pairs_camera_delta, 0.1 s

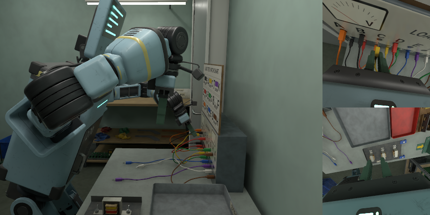R -2 30 662, -12 97 20, -1 20 -98, 25. L 169 134 1245, 54 83 14, -2 18 -98, 11. Base. Camera 508, 0 -98 -19

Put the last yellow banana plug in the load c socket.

R: position x=+0 y=+0 z=+0 | L: position x=+4 y=+3 z=+0 rotation rx=+0.0 ry=+0.0 rz=+0.1 grip=-11 | base forward=+0 left=+0 turn_left=+0.0
